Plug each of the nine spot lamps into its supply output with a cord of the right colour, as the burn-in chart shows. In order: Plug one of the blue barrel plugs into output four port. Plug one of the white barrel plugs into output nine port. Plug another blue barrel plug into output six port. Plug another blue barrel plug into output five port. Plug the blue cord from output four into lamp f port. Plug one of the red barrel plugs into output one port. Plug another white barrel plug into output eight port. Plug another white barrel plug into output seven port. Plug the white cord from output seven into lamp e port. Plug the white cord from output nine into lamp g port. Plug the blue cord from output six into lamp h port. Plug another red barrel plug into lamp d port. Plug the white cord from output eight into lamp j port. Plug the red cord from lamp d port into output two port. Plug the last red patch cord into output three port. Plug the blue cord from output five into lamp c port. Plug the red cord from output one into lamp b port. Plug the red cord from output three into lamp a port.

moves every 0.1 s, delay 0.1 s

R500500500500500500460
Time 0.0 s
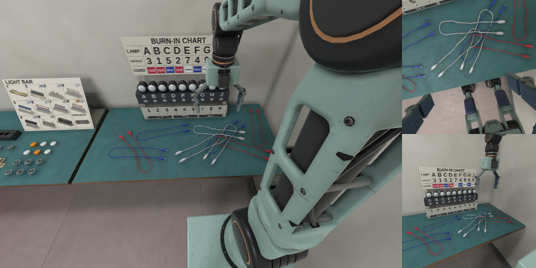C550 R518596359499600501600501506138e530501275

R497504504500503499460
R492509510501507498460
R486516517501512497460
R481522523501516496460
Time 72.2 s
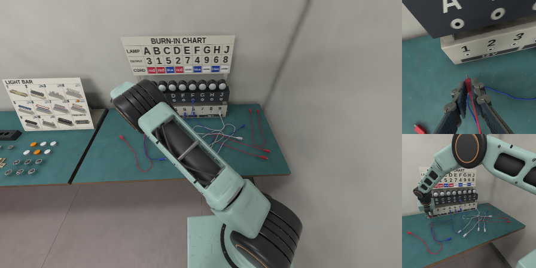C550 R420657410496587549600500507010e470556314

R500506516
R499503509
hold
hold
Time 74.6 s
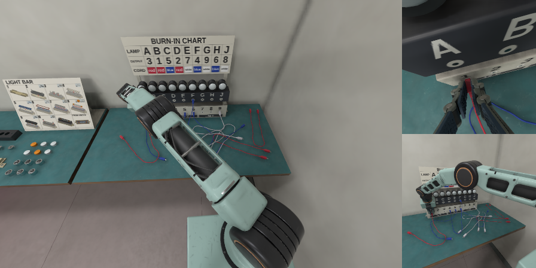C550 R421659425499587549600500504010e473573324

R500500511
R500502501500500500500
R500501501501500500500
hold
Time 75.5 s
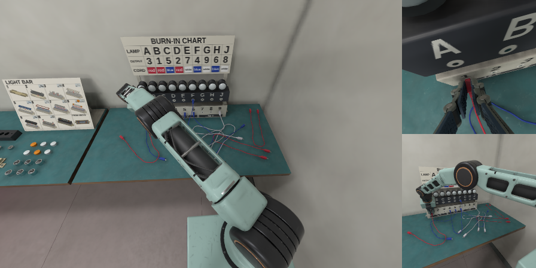C550 R421659424498587549600500504010e473571323

R500500499500500500500
hold
hold
hold
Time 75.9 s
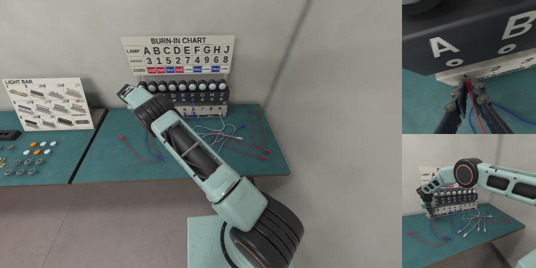C550 R421659424498587550600500504010e473571323

hold
R500500499500500500519
hold
hold
R500499500
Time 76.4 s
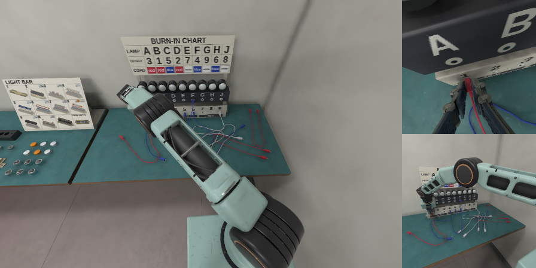C550 R421660424498587550600500504024e472570323

hold
hold
R500496497
R501489491
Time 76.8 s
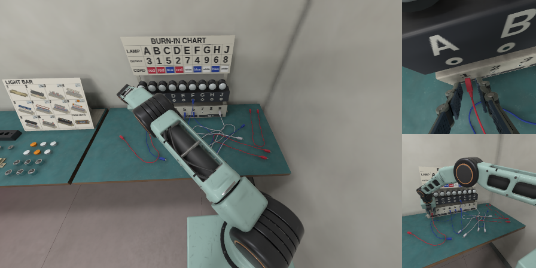C550 R421659423498587550600500504030e472569322

R505482484499497498500
R511477477497493496500
R518480474494487494500
R526488475492480492500
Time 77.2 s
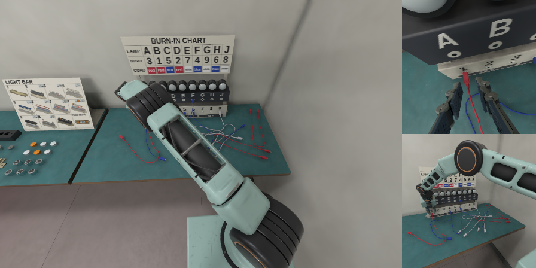C550 R424651416497588548599497512030e476553318

R532496478491476491500
R534498479490474492500
R534499479490473493500
R534499480490473493500
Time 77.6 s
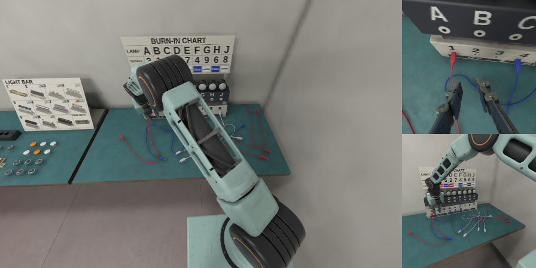C550 R437649406493593535588489547030e490540321

R533499480490472494500
R534499480491472496500
R534499480491472497500
R534499479491472498500
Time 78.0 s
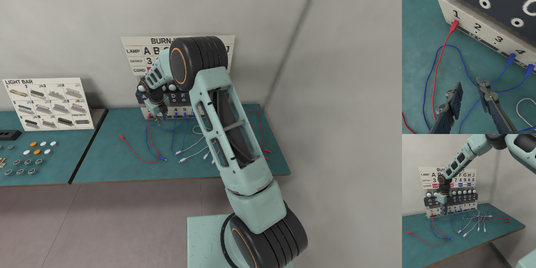C550 R452649397489597520560491579030e507534325

R533499480492472499500
R534500480492471500500
R534501480492471501500
R534502481493472503500
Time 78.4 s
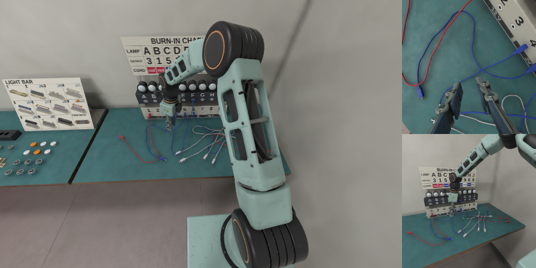C550 R466648388486599504522500598030e523532327

R534503480493472504500
R533502480493472505500
R532502480494472506500
R533503479494473507500
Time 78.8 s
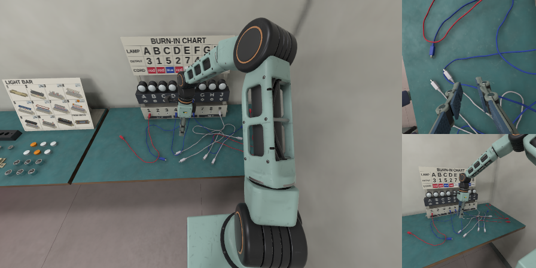C550 R481649379481597488479509598030e539533329

R534503479494473508500
R533503480495473509500
R533502480495473510500
R532502481495474510500
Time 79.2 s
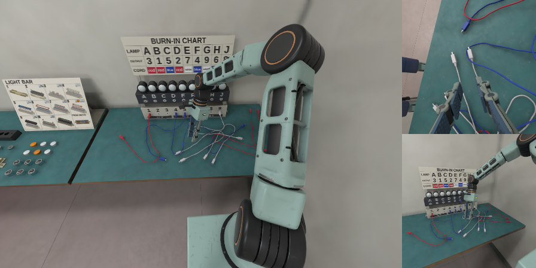C550 R495650370478594473441510580030e554538330

R529505483496477510500
R526509484496480510500
R520514487497484508500
R513521492498490506500
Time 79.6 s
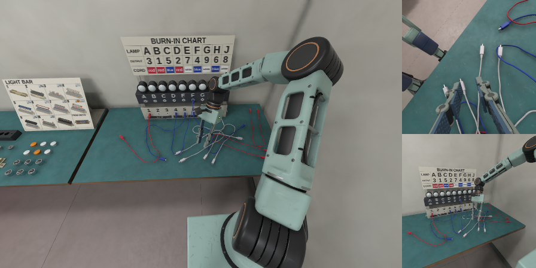C550 R507653363475588460418503557030e565545330

R507523496499494503500
R503520498
R500513499
hold
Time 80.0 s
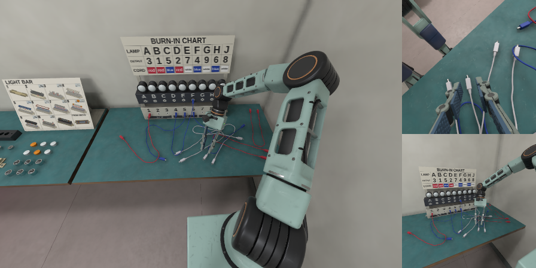C550 R510662361475586456413500550030e567550333

R500501501
hold
hold
R501500498500502500500
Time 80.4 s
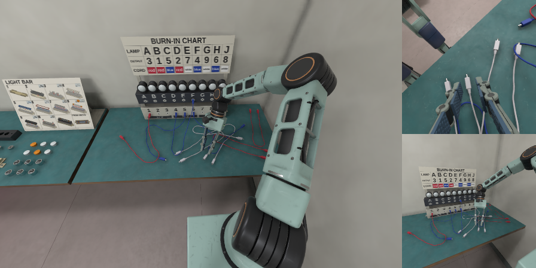C550 R510663361475587457413500550030e567551333

R502500497500504500500
R503500497500505500500
R502500497500504500500
hold
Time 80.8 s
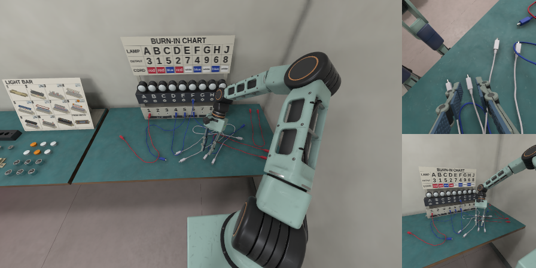C550 R511663360473587458416500555030e569549332

R500499499500501500500
hold
R500500500
hold
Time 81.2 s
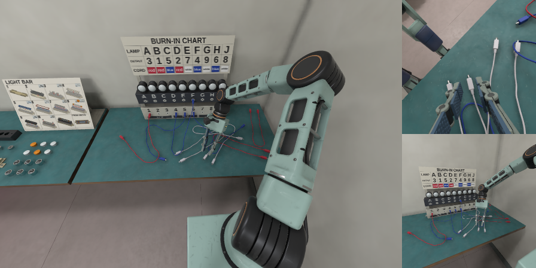C550 R511663360472587459417500556030e569549331

R500502500
R500504500
R499506500
R499506500
